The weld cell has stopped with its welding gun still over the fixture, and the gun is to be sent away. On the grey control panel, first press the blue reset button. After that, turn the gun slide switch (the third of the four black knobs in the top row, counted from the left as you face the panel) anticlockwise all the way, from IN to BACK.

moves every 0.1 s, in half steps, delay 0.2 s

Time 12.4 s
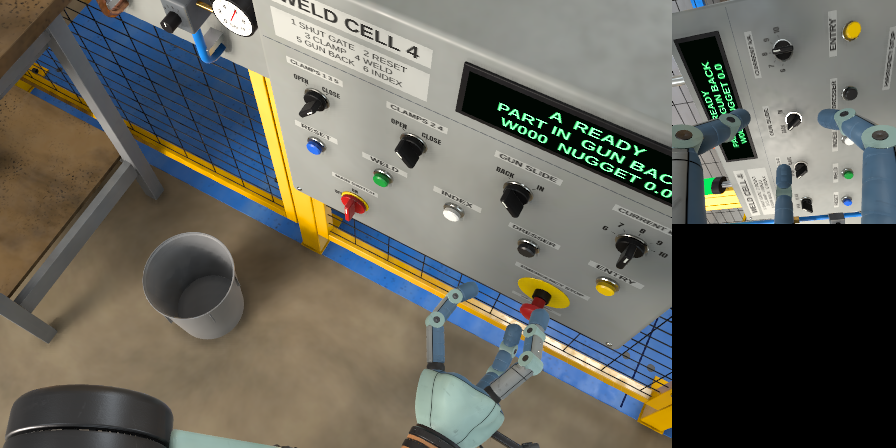C565 R536685306553500585446577534076t500454647i540523647m460523647e454614260

hold
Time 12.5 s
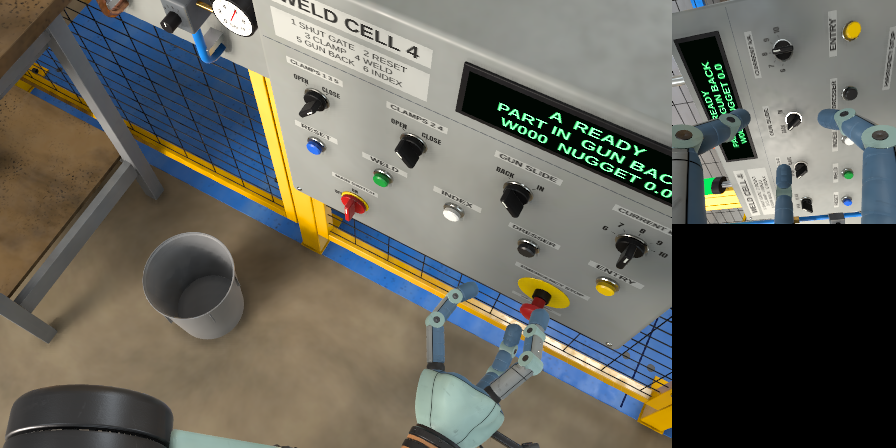C565 R536685306553500585446577534076t500454647i540523647m460523647e454614260

done
